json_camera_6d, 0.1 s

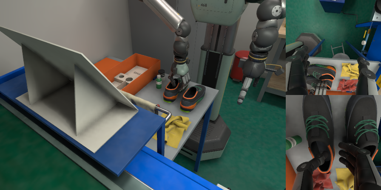R 196 -53 1071, 5 79 61, 80 33 -49, 28, tips 0 -23 145, 23 22 146, 0 22 146, -23 22 146. L 424 -18 798, 4 78 62, -59 52 -62, 126, tips 0 76 145, 23 -74 147, 0 -74 147, -23 -74 147. Base. Camera 711, -5 -79 -61
{"right": {"position": [0.196, -0.053, 1.071], "rotation": [0.593, -0.514, 0.620, 0.804, 0.332, -0.493], "gripper": 0.028, "thumb": [0.000, -0.023, 0.145], "index": [0.023, 0.022, 0.146], "middle": [0.000, 0.022, 0.146], "ring": [-0.023, 0.022, 0.146]}, "left": {"position": [0.424, -0.018, 0.798], "rotation": [0.809, 0.336, -0.482, -0.586, 0.521, -0.621], "gripper": 0.126, "thumb": [0.000, 0.076, 0.145], "index": [0.023, -0.074, 0.147], "middle": [0.000, -0.074, 0.147], "ring": [-0.023, -0.074, 0.147]}, "base": [0.000, 0.000, 0.000]}

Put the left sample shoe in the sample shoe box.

{"right": {"position": [0.196, -0.049, 1.075], "rotation": [0.593, -0.513, 0.621, 0.804, 0.332, -0.494], "gripper": 0.028, "thumb": [0.000, -0.024, 0.145], "index": [0.023, 0.022, 0.146], "middle": [0.000, 0.022, 0.146], "ring": [-0.023, 0.022, 0.146]}, "left": {"position": [0.424, -0.018, 0.798], "rotation": [0.809, 0.335, -0.482, -0.586, 0.521, -0.621], "gripper": 0.126, "thumb": [0.000, 0.076, 0.145], "index": [0.023, -0.074, 0.147], "middle": [0.000, -0.074, 0.147], "ring": [-0.023, -0.074, 0.147]}, "base": [0.000, 0.000, 0.001]}
